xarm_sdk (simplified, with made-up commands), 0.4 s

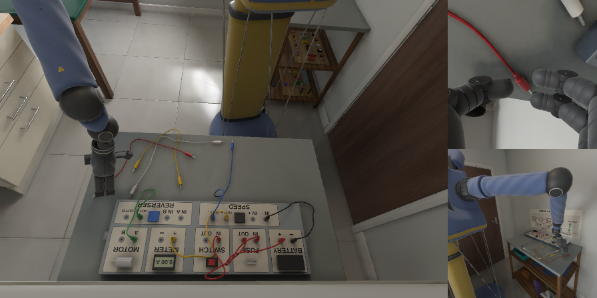R 598 -773 30, 20 -32 -93, 97 17 15, 20, tips 0 -22 159, 15 21 160, -15 21 160. Base. Camera 961 -482 793, -49 17 -86, 21 97 8
arm.set_servo_cartesian([598.1, -772.7, 30.2, 170.6, 20.2, 96.9])
arm.set_gripper_position(113)
arm.move_thumb(0.0, -22.0, 158.9)
arm.move_index(15.2, 20.7, 160.3)
arm.move_middle(-15.2, 20.9, 159.7)
base.move(0.0, 0.0, 0.0)

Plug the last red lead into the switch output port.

arm.set_servo_cartesian([600.1, -778.0, 25.6, 170.6, 20.2, 97.0])
arm.set_gripper_position(116)
arm.move_thumb(0.0, -22.8, 159.0)
arm.move_index(15.2, 21.2, 160.7)
arm.move_middle(-15.2, 20.4, 159.3)
